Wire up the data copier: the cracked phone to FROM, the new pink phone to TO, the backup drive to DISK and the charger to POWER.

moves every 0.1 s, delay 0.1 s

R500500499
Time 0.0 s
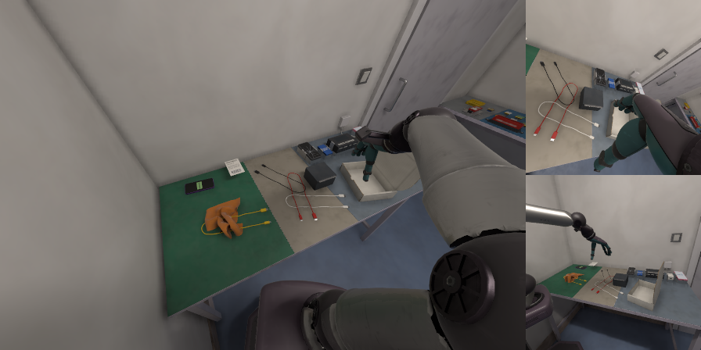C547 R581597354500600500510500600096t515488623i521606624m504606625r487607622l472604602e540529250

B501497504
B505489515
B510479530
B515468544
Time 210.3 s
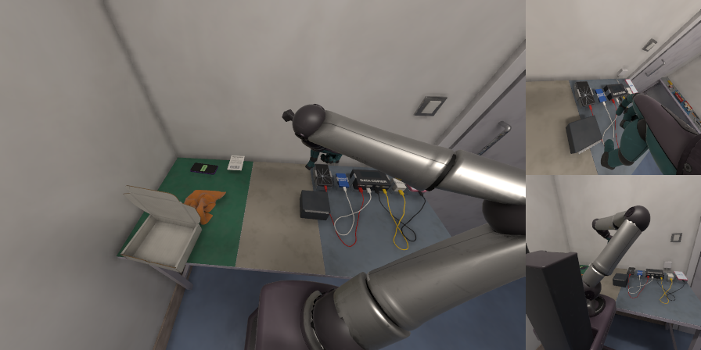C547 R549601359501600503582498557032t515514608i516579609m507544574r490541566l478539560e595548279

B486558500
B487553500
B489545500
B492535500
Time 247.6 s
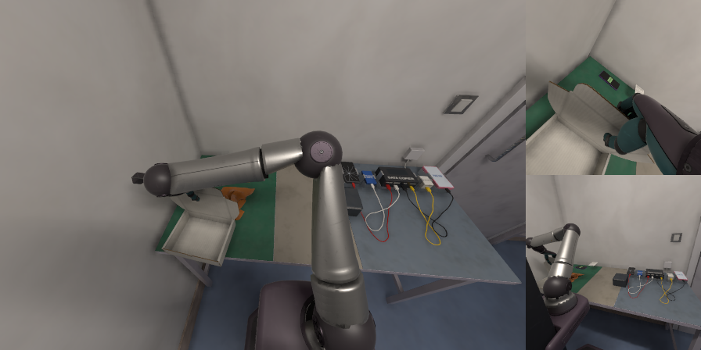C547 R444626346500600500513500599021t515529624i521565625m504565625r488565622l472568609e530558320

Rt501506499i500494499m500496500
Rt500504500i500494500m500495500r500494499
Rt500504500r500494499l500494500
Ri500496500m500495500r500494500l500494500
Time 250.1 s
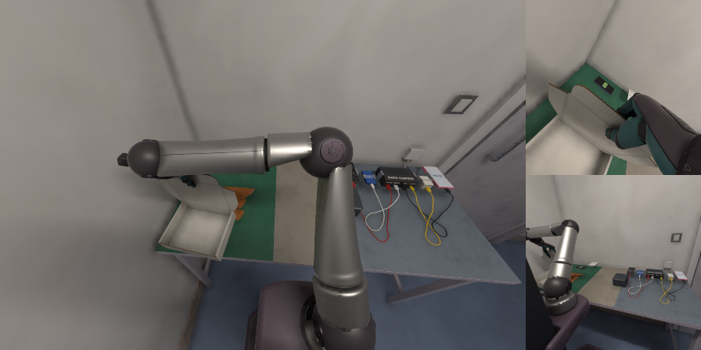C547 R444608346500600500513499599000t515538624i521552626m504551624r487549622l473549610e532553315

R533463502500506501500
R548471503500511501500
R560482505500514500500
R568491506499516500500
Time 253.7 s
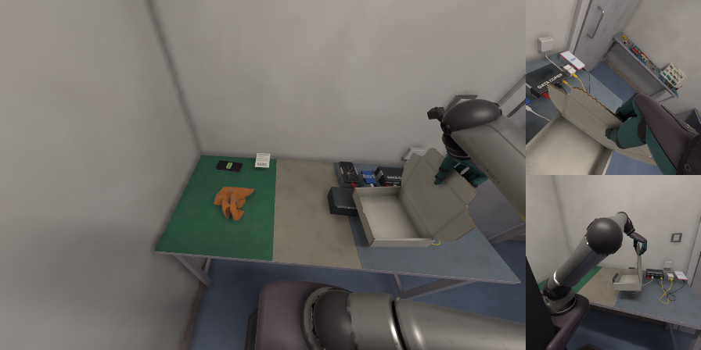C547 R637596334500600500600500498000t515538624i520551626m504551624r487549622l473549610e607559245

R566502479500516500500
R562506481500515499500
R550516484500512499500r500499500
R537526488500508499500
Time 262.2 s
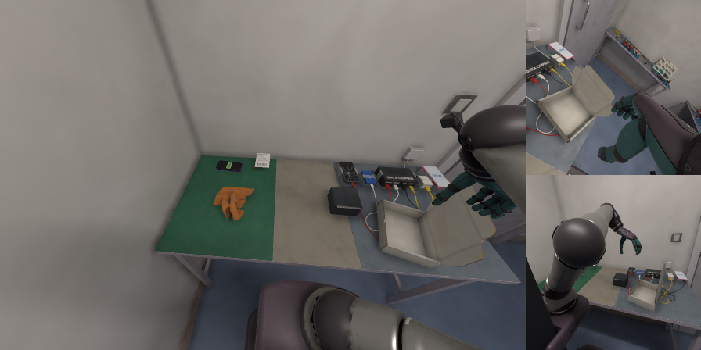C547 R620588311500600500600500496070t515504624i521589626m504589626r488590622l472592608e601560225

hold
hold
hold
hold
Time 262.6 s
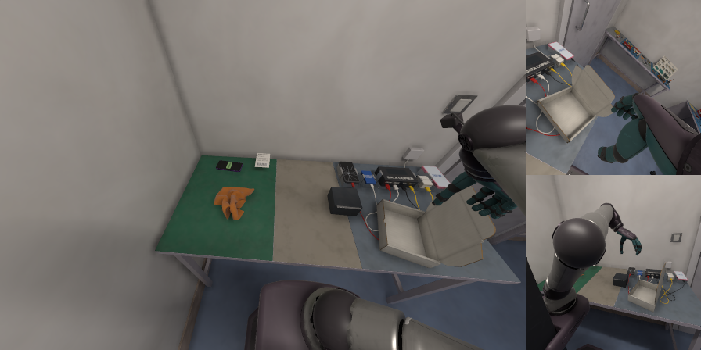C547 R620588311500600500600500496070t515504624i521589626m504589626r488590622l472592608e601560224

done
